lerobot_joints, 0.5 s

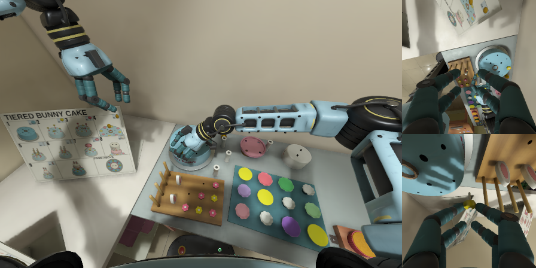R joints 95 31 -104 109 -78 33 73, 423 87 164, 4 71 -71, -100 6 0, 17, tips 19 -15 131, 19 18 131, -19 11 129, -19 -12 129. L joints 145 47 -126 92 -46 95 10, 443 233 362, -8 -16 -98, 89 -46 0, 29, tips 19 23 131, 19 -22 131, -19 -22 131, -19 23 131. Torso joints 684. Base. Camera 132 0 581, 66 -1 -75, -1 -100 0
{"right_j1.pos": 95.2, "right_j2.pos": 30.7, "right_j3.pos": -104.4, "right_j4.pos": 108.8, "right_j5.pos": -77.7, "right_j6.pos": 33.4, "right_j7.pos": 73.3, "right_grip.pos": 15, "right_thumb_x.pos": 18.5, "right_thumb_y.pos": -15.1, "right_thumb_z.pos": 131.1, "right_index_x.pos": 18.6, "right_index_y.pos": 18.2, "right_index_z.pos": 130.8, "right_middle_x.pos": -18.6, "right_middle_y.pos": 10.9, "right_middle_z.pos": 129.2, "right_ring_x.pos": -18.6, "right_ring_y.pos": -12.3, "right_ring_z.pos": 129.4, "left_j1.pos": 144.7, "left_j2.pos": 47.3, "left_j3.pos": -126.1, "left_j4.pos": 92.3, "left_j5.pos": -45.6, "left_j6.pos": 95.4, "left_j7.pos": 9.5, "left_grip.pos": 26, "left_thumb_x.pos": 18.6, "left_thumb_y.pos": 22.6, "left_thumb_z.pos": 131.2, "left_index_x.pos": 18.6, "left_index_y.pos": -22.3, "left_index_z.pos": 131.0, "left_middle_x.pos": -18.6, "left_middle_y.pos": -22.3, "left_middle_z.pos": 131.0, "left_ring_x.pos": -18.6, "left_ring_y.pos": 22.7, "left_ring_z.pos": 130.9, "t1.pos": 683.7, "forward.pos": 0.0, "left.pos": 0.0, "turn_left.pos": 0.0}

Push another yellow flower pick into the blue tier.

{"right_j1.pos": 90.1, "right_j2.pos": 16.1, "right_j3.pos": -101.0, "right_j4.pos": 79.2, "right_j5.pos": -74.2, "right_j6.pos": 34.6, "right_j7.pos": 70.6, "right_grip.pos": 1, "right_thumb_x.pos": 18.5, "right_thumb_y.pos": -10.1, "right_thumb_z.pos": 128.9, "right_index_x.pos": 18.6, "right_index_y.pos": 9.3, "right_index_z.pos": 127.8, "right_middle_x.pos": -18.6, "right_middle_y.pos": 7.1, "right_middle_z.pos": 128.2, "right_ring_x.pos": -18.6, "right_ring_y.pos": -7.5, "right_ring_z.pos": 128.4, "left_j1.pos": 144.7, "left_j2.pos": 47.4, "left_j3.pos": -126.1, "left_j4.pos": 92.4, "left_j5.pos": -45.5, "left_j6.pos": 95.4, "left_j7.pos": 9.5, "left_grip.pos": 26, "left_thumb_x.pos": 18.6, "left_thumb_y.pos": 22.8, "left_thumb_z.pos": 131.3, "left_index_x.pos": 18.6, "left_index_y.pos": -22.7, "left_index_z.pos": 131.6, "left_middle_x.pos": -18.6, "left_middle_y.pos": -22.7, "left_middle_z.pos": 131.6, "left_ring_x.pos": -18.6, "left_ring_y.pos": 22.8, "left_ring_z.pos": 130.8, "t1.pos": 683.7, "forward.pos": -0.2, "left.pos": -0.2, "turn_left.pos": 0.0}
